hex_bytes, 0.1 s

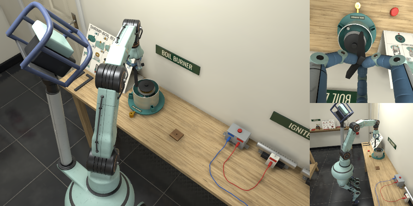R -101 1021 1112, 3 100 2, -45 0 89, 5, tips 0 -16 133, 5 6 131, -6 6 131. Base. Camera 1330, 0 76 64, 100 0 0

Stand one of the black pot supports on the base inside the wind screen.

830854840811803948FF380080080080C7FF8007F27FE80D800800800
